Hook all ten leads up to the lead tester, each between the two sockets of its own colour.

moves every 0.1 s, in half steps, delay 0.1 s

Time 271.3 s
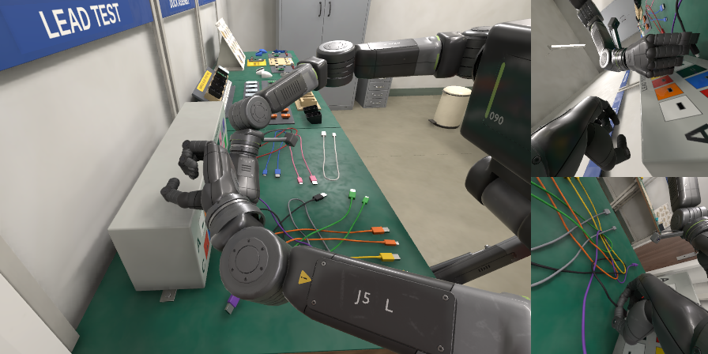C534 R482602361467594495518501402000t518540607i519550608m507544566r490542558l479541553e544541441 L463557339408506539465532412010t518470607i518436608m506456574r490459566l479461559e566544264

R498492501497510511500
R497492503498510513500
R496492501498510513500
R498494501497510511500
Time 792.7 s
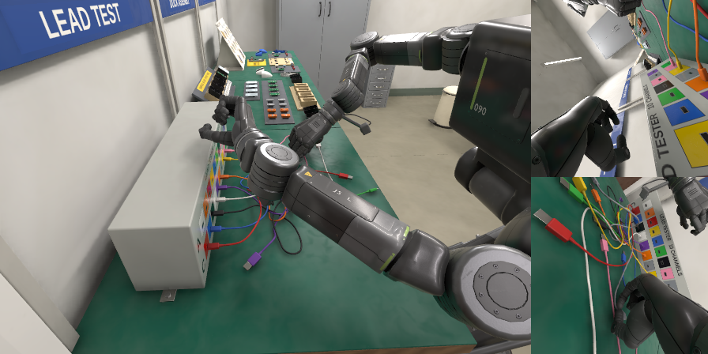C534 R522607435464590526431493428000t516534605i520549607m507544573r490540566l479539559e585546510 L468556385409498542459522412010t517471606i517435608m506457575r490460566l479461560e563574299

R498502499t502507498i501493496l501500497
R496502499t502507497i501493495m500500497r500500497l501501497
R494504500t502507497m500500497r500500497l501501498
R494504502t502507497m500500497l500500498
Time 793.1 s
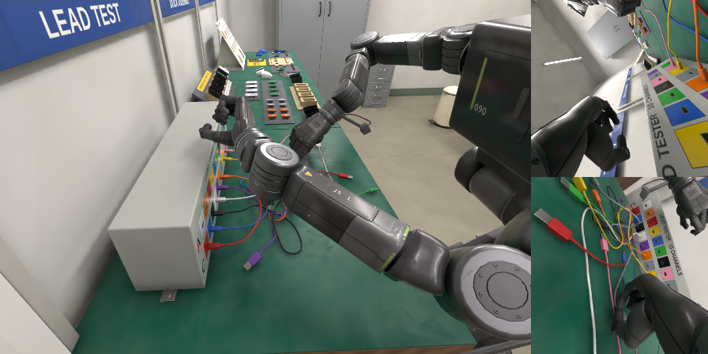C534 R522607435464590526431493428000t517535606i520548607m507544570r490540562l479539556e586546510 L468556385409498542459522412010t517471606i517435608m506457575r490460566l479461560e563574299

R494504502m500500497r500500497l500500498
Rm500500497l500500498
Rm500500497r500501497l500501498
Rm500500497l500501498
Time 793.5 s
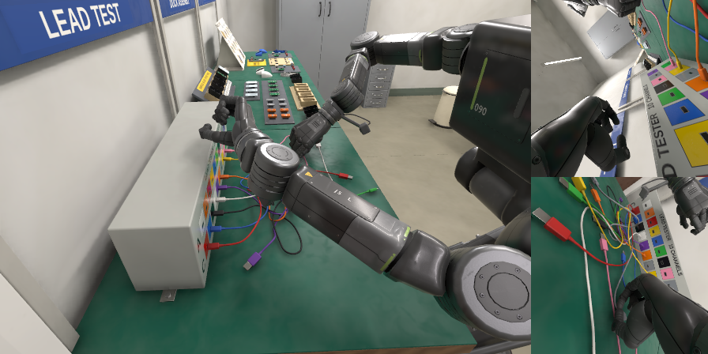C534 R522607435464590526431493428000t517535606i520548607m507544566r490540559l479540554e586546510 L468556385409498542459522412010t517471606i517435608m506457575r490460566l479461560e563574299

Rm500501498
R494500502m500501498r499501499l500501499
R494494502l500501499
R497490503r500501499
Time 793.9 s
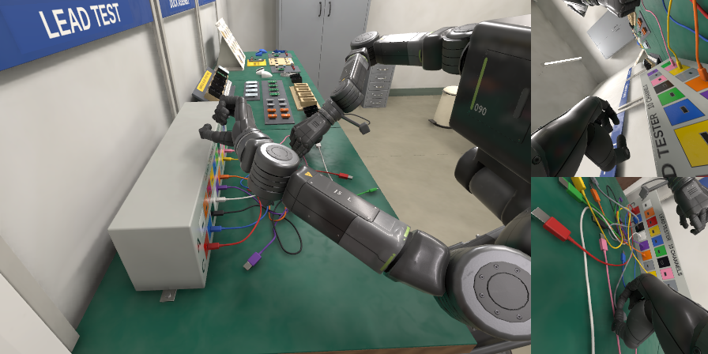C534 R522607435464590526431493428000t517535606i520548607m507545563r490541557l478541551e585545510 L468556385409498542459523412010t517471606i517435608m506457575r490460566l479461560e563574299

R500484500t502507497r500501499
R504478499r500502499e498484499
R503474497e498484501
R504478499
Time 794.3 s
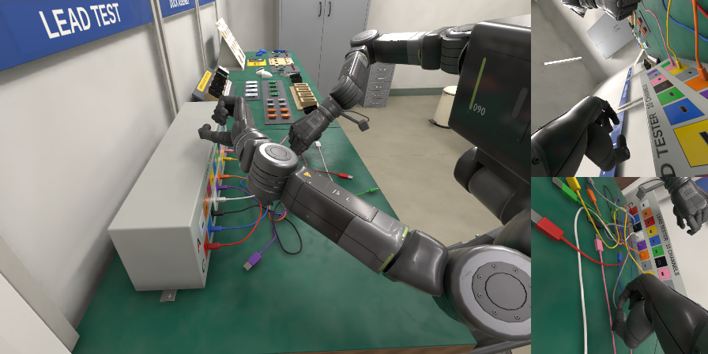C534 R521604435464590526431493428000t517535606i520548607m507545563r490543556l478542551e586544511 L467556385409498542459522412010t517471606i517435608m506457575r490460566l479461560e563574299

R501488498
hold
hold
hold
